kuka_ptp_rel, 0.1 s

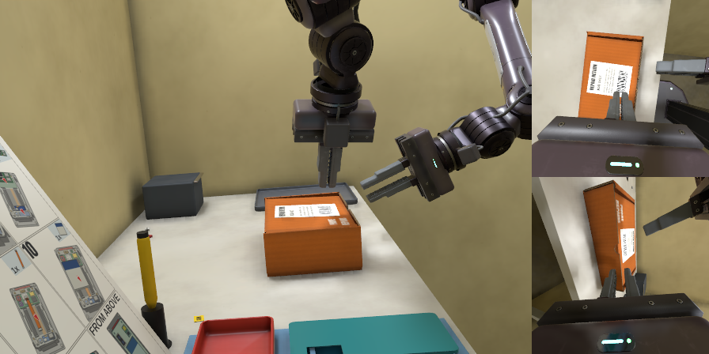R joints -22 36 -71 85 70 1 -49, 260 -200 82, 92 0 -38, 38 0 92, 14. L joints 64 6 -114 88 -38 -25 72, 339 -129 122, 9 -37 -92, -100 -4 -9, 3. Torso joints 943. Base. Camera 417 639 278, 2 -98 -19, -100 0 -8

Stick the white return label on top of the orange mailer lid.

R: PTP_REL {A1 -0.87, A2 3.63, A3 0.69, A4 1.98, A5 0.20, A6 0.20, A7 1.86}
R: GRIP(36.1)
L: PTP_REL {A1 1.13, A2 4.32, A3 -0.41, A4 3.94, A5 0.38, A6 -0.27, A7 -0.98}
L: GRIP(34.0)
